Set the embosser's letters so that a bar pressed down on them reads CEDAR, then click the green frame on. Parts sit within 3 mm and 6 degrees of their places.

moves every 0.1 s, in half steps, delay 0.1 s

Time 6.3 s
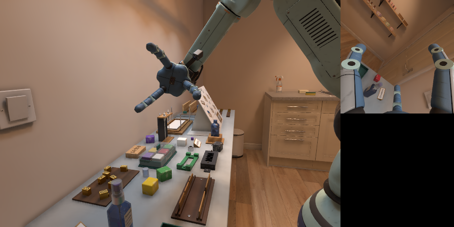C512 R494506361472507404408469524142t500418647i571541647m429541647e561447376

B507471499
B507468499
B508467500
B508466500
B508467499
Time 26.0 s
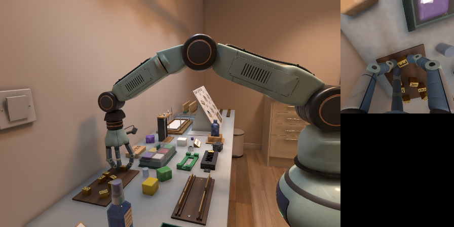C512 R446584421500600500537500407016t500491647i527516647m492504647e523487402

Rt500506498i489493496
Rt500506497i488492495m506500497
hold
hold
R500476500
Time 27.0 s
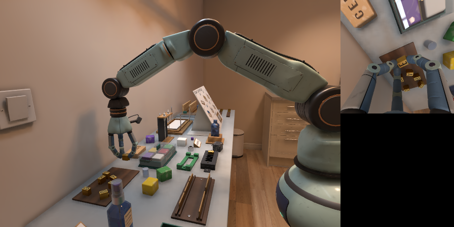C512 R452569422496600501518502402015t500492646i527516647m493504647e534469401

R574472512500572522500
R571482512500574524500
R571488512497574524500
R571492512493574522500
R571494512489576520500
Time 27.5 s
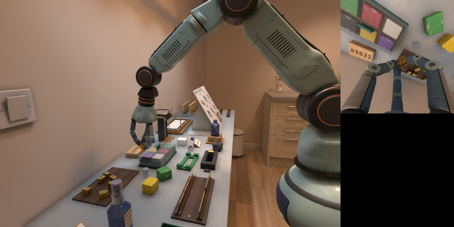C512 R472562426477597509450496413015t500492646i527516647m493504647e555450398

R571496512486576515500
R572498513484576511500
R572500513483576507500
R571500512482576505500
R571500515483576507500
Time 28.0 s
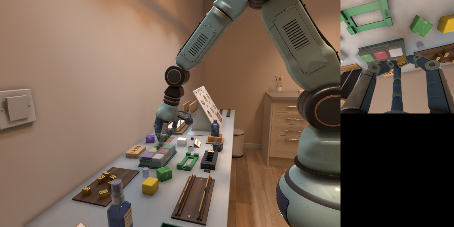C512 R491562430473595514407478469015t500492646i527516647m493504647e568443396

R570500513485576506500
R570500513483576504500
R570500513481576501500
R571502515481576496500
R568506514480576492500
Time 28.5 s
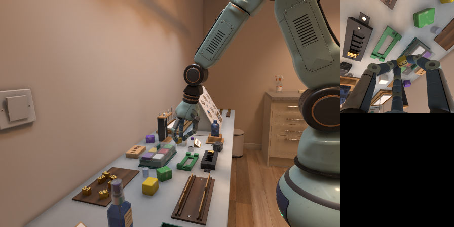C512 R511562434479597515413475541015t500492646i527516647m493504647e577439395

R568508514482576491500
R571512515485578489500
R571520515487574487500
R573536515489564491500
R571550515493552493500t500500501i499499500m501500500
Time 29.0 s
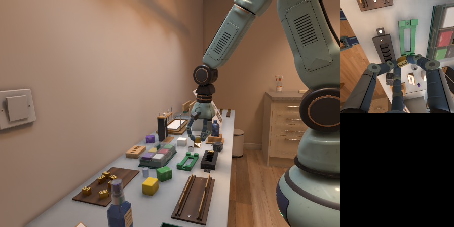C512 R531566437496600507460492591015t500492646i527516647m493504647e578439398

R547552509497530495500i498498500m501500499
R521544503499512498500t500500501i497497500
R507524500t500501500i494496499m502500499
Rt500502498i492495498m503500499
Rt500503497i491495497m504500499
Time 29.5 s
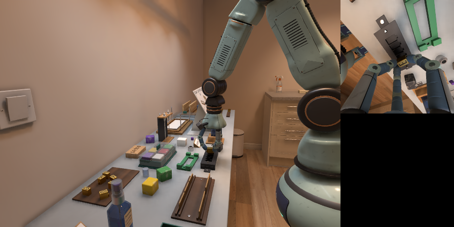C512 R540577439499600505480495598017t500491648i528516648m492504647e574442403

hold
hold
Rt500501500i498500499m501500500
Rt500502500i497499498
Rt500503500i496499497m502501499
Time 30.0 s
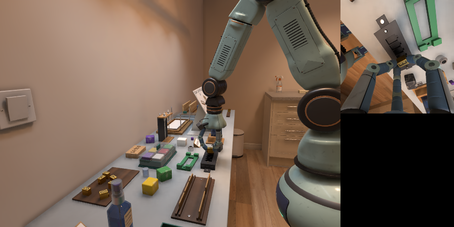C512 R540577439499600505479495598017t500491647i528516647m492504647e574442403

Rt500504499i494497497m503501498
Rt500505499i492496498m504501498
R500504500502502499500t500504498i491494498
R499508498502504499500
R499512498502504499500
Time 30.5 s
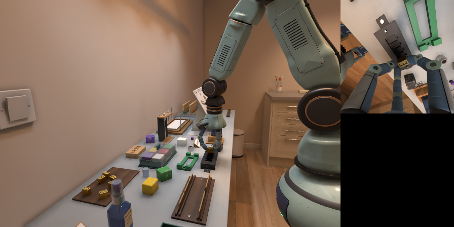C512 R540578439500600506480494598016t500493647i528517646m493505647e573442403

R500514500
R501512502
R501508502
R500504500
hold
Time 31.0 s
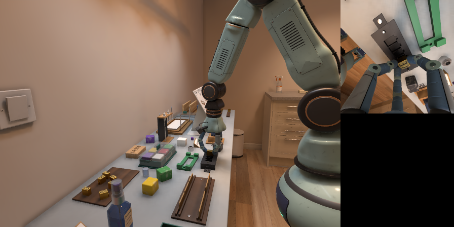C512 R540581439500600506482494598016t500493647i528516647m493505647e571443405

R500502500
hold
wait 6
R500498500
R500496500
R500496500494502499500
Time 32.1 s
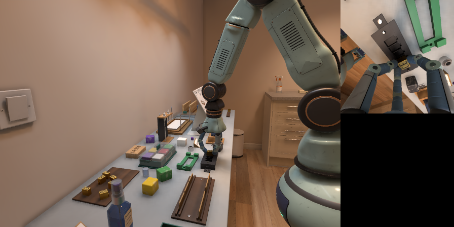C512 R540580439500600506482494598016t500493647i528516647m493505647e571443404

R500498500489504498500
hold
R500504500
R499504498
hold
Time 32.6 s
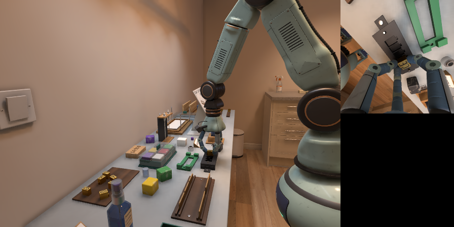C512 R540581439501600501483499599016t500493647i528516647m493505647e570444406

R500502500
hold
hold
hold
R500500500
R500504500
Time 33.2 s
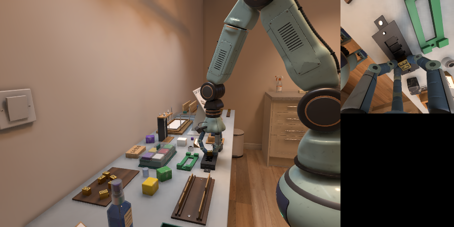C512 R540581439501600501483499599016t500493647i528516647m493505647e570444406

R500506500
R500508500
R500506500
hold
Rt500499500i498498500m501499500
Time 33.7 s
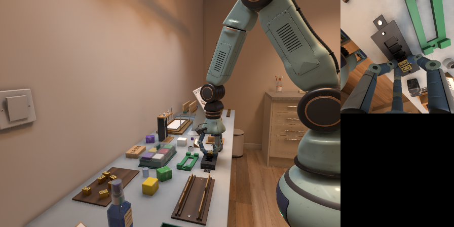C512 R540582439501600501483499599016t500493647i528516647m493505647e569445407

Ri497497500m501498500
Rt500499499i496496500m502497500
Rt500494499i506503500m498501500
Rt500492498i510506499m497503499
Rt500493499i514508498m497506498
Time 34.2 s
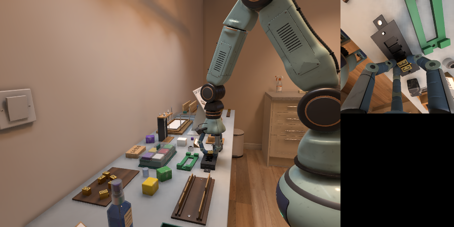C512 R540582439501600501483499599024t500486646i531518647m491504647e569445407

Rt500500501i514509499m499503500
Rt500504502i505504500m500500501
Rt500505501i495498501
Rt500504500i492495501
Rt500504500i493495501
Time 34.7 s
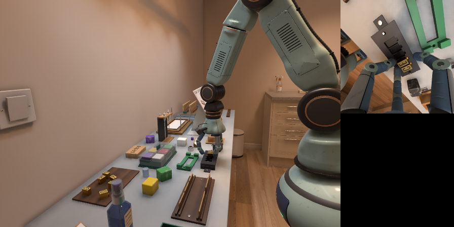C512 R540582439501600501483499599028t500488647i537522646m490506647e569445407

Rt500504499i496497500
Rt500502499i496497500
Rt500500499i494496499
Rt500497500i492495499
Rt500495501i490494499
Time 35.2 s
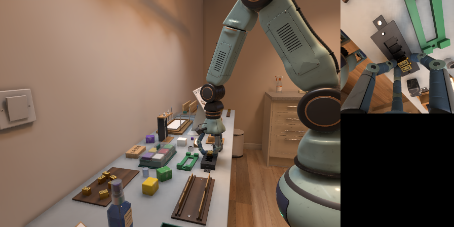C512 R540582439501600501483499599025t500490646i535520647m490506647e569445407

R500490500i488493498
R499468498t500499500i487493497m502500499
R482448488501490502500t500502500i498499499m501500499
R454438471502474503500i507504501
R434446460505454507500i509505502
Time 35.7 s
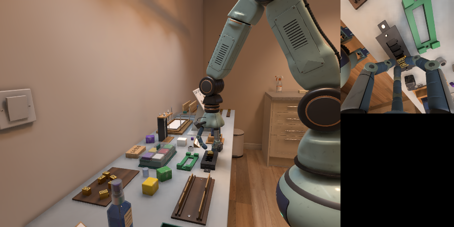C512 R535572436499600502474498597019t500488647i526516645m491506646e575441400

R429462457507436510500i507504501m499500500
R432476457511426512500i504502500
R437486461511424512500
R441490463512424511500
R444494464515424511500
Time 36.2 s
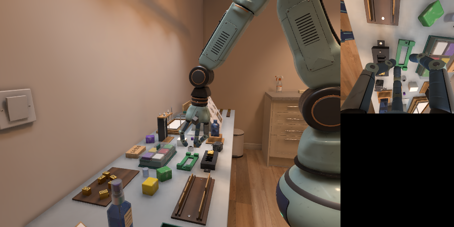C512 R516566425486599508421484559025t500488647i533519646m490506646e576439394

R444494464514422510500
R442496465515424507500
R440498466516424506500
R441498463516424501500
R441498463516424499500
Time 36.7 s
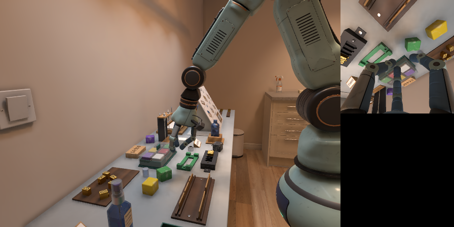C512 R500564415475596509404476488025t500488647i534520646m490506646e572440392

R441500463516424499500
R439500464516424499500
R439500464516424499500
R439500464518424498500
R441502463518424498500
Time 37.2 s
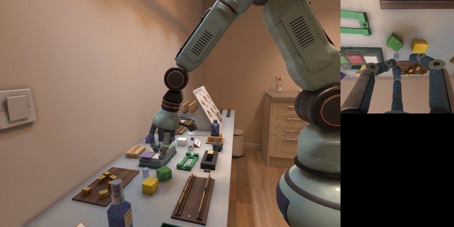C512 R483564404472596506437486424025t500488647i534520646m490506646e563444391

R441504463518424498500
R439504464517424493500
R439504464516424489500
R439504464514424485500
R439506464510424483500
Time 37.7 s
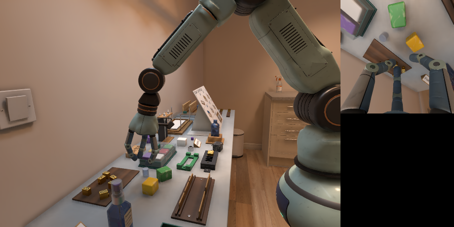C512 R467565394477597503503503400025t500488647i534520646m490506646e550452389

R437510465509424482500
R435512465508424480500
R431516460505424479500
R429526457503432483500
R426540456501444487500
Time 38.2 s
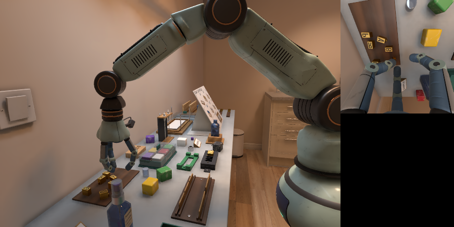C512 R449569383496600500568503426025t500488647i534520646m490506646e530471384

R440546466502462492500
R464546479501482497500
R484532491
R494514499
hold
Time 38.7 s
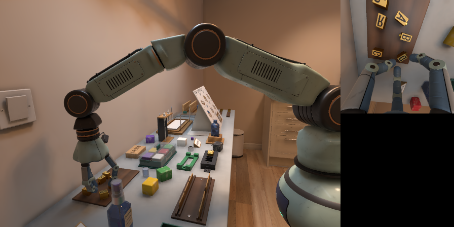C512 R440579378500600500580500440025t500488647i534520646m490506646e521486381

R500500500500500500500
hold
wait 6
R503512501500488500500
R503524501498478501500
R502526499500484500500
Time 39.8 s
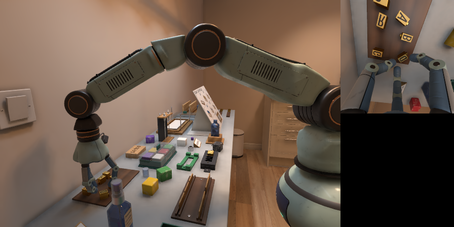C512 R440581378500600500583500445025t500488647i534520646m490506646e521486382

R502520499500494500500
R500512500
hold
R500500500
hold
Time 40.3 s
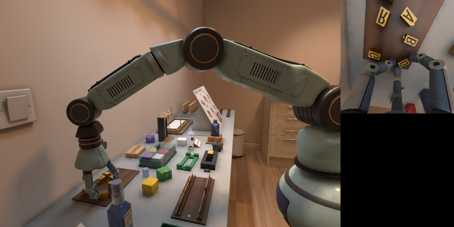C512 R440584378500600500586500449025t500488647i533519646m490506646e520488382

Rt500504499i493496500m503498500
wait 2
Rt500501500i495497500
Ri493496500m502499500
Rt500502500i491494499m503499500
Rt500503500i490493499m504499500
Ri489493497m505500499
Rt500504499i488493496m506500498
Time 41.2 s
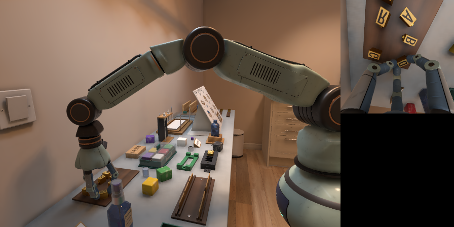C512 R441584378500600500586500449016t500492648i527516648m492504648e520487382

Rt500505497i487492494m506500497
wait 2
Rt500500499i499500499m501500499
R500496500i498499498m501500498
R500476500i497498498m501501498
R505452504500504500500t500502499i494497498m502501498
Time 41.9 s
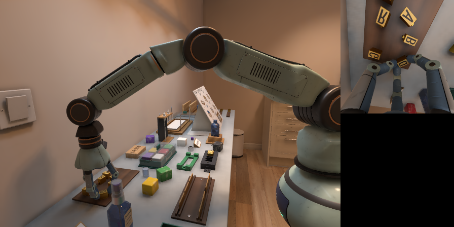C512 R441583378500600500586500449017t500491647i528516647m492504646e521486382

R529434517501520504500i492496498m503501499
R553428531500538507500t500503499i491495498m504501499
R568442539499556513500
R572464538495570518500
R568480536494574519500
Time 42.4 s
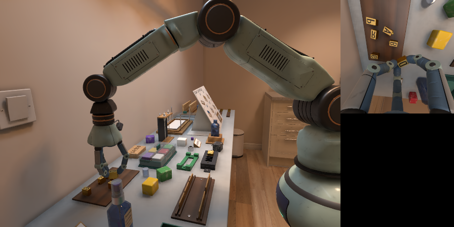C512 R452568385492600500564505423016t500492646i527516647m492505646e536463386

R563488535492576517500
R560492534490576517500
R559494533488576518500
R561496533485578517500
R561498533485576513500
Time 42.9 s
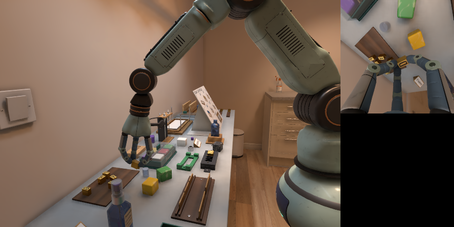C512 R469565394474596502495501400016t500492646i527516647m492505646e554449389

R560500534481576508500
R560500534479578505500
R560500534479578502500
R560498534481576501500
R558498535481576501500
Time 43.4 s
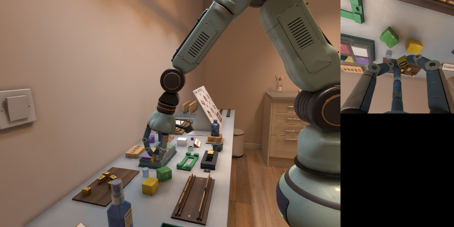C512 R485565404470595505431482430016t500492646i527516647m492505646e565443391

R558500535481578501500
R557500534481578501500
R559498533481576501500
R560500534482578498500
R558500535482578495500
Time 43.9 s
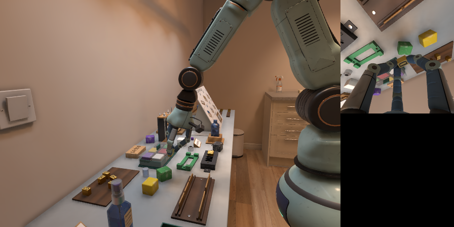C512 R502565414473596508404473499016t500492646i527516647m492505646e574440392

R557500534481578494500
R557502534482576491500
R558504535483578490500
R556504536487578487500
R559506537485578486500
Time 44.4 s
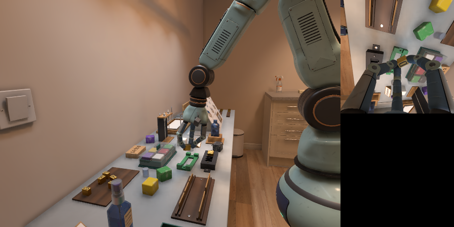C512 R518566423485599506429486568016t500492646i527516647m492505646e578438394

R566512540487574485500
R571526543491564487500
R573538542493552490500
R551542528495530493500
R525540515498512497500
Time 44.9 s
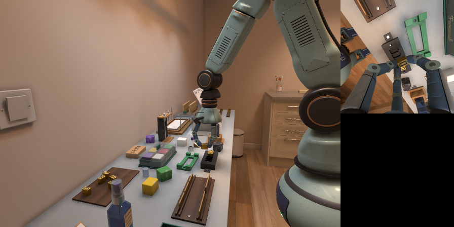C512 R537572434498600500479500598016t500492646i527516647m492505646e576441401

R508526504
hold
hold
hold
hold
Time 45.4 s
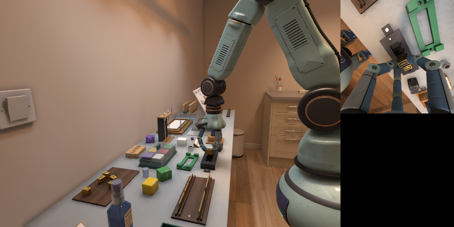C512 R539577435499600499481501598016t500492646i527516647m492505646e573442403

hold
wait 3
R499504498499502503500
R499508498
R502512499498502501500
R500514500
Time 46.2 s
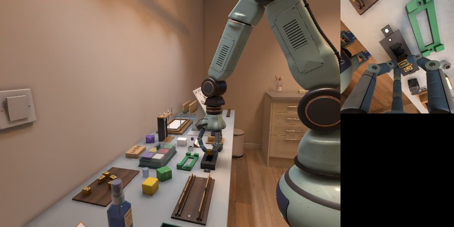C512 R538578435498600499482501598016t500492646i527516647m492505646e573442404

R500512500
R500506500
R500502500
R500502500
hold
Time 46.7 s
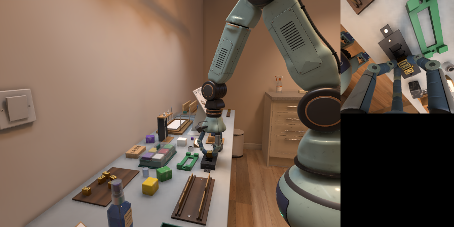C512 R538580435497600498483501598016t500492646i527516647m492505646e571443405

hold
hold
R500502500
R500506500
R500508500
R500508500
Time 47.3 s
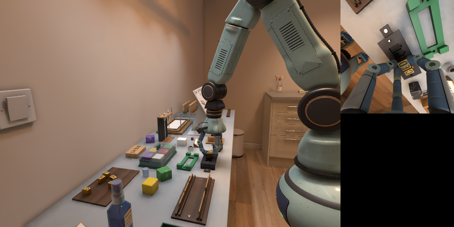C512 R538582435497600498483501598016t500492646i527516647m492505646e570444406

hold
hold
R499500498
hold
R500500500
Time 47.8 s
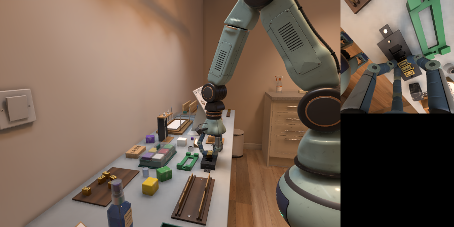C512 R538582435497600498483501598016t500492646i527516647m492505646e570444406

Rt500493500i511506500m497502500
Rt500490500i517510499m496502500
Rt500488499i518511498m495503500
Rt500499500i505503499
Rt500504500i495497500m500500501
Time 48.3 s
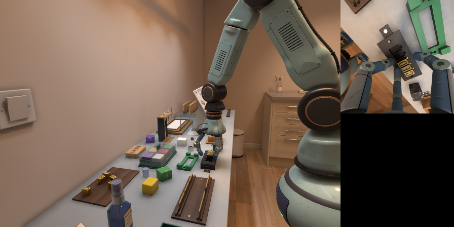C512 R538582435497600498483501598039t500482646i543526646m488507646e570444406

Rt500506501i491495501
Rm502498500
Rt500502500i496497500
hold
Rm501500500
hold
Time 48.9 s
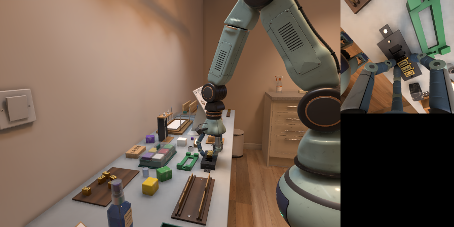C512 R538582435497600498483501598026t500488646i534520646m490506647e570444406

hold
R497476499
R491452497501496502500
R462440487503480505500
R431442477508462509500
R415456471513444513500
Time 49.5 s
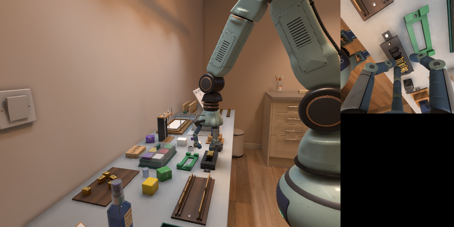C512 R530570432494600501468497595026t500488646i534520646m490506647e576440398

R412474471517430518500
R416486473519424521500
R420494472521424520500
R420498472522424514500
R416498473523422509500
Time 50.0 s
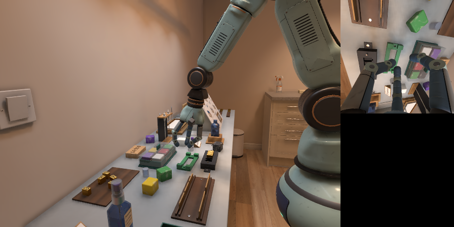C512 R507566424475596510417473550026t500488646i534520646m490506647e574440395

R414500474522422504500
R413500472520422501500
R415500471521420498500
R415502471521422495500
R413502472519422492500
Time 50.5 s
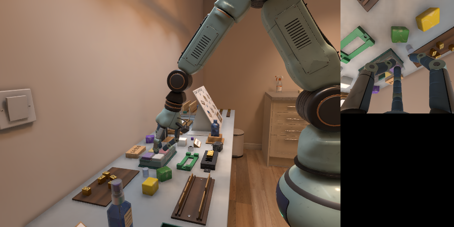C512 R483566417469595508407472474026t500488646i534520646m490506647e561446395

R414502474518422488500
R415504476515422483500
R414506474510424476500
R414510474507426471500
R413516475504428471500
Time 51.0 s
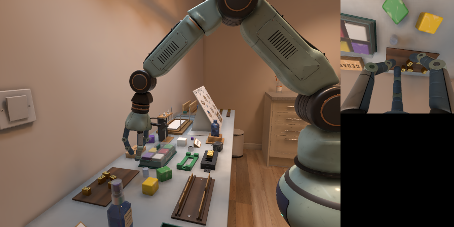C512 R460567409485599502446494416026t500488646i534520646m490506647e542460395

R409530473502436474500
R414542474499450481500
R442546482499470491500
R471542493499488498500
R490524500
